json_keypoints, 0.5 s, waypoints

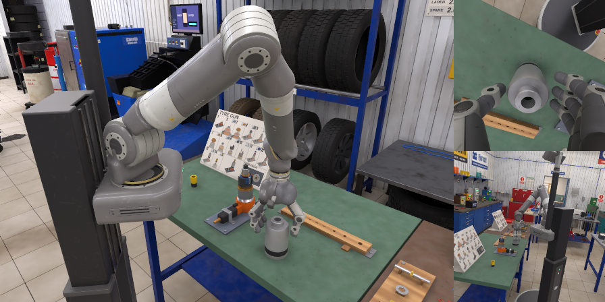R 454 58 105, 0 0 -100, -86 51 0, 88, tips 0 -57 176, 30 54 178, 0 54 178, -30 54 178. Base. Camera 229 -784 752, 8 91 -40, 100 -9 -2
{"arm": {"points": [453.6, 58.3, 224.5, 499.9, 30.6, 104.6, 407.2, 85.5, 104.5], "thumb": [0.0, -57.1, 176.0], "index": [30.3, 53.9, 177.8], "middle": [0.0, 54.0, 178.0], "ring": [-30.3, 54.0, 178.1]}, "base": [0.0, 0.0, 0.000]}

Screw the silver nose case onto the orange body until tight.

{"arm": {"points": [453.6, 58.3, 224.6, 493.5, 34.4, 104.7, 413.7, 81.6, 104.6], "thumb": [0.0, -50.6, 176.0], "index": [30.3, 44.5, 177.8], "middle": [0.0, 44.6, 178.0], "ring": [-30.3, 44.7, 178.1]}, "base": [0.3, 0.0, 0.000]}
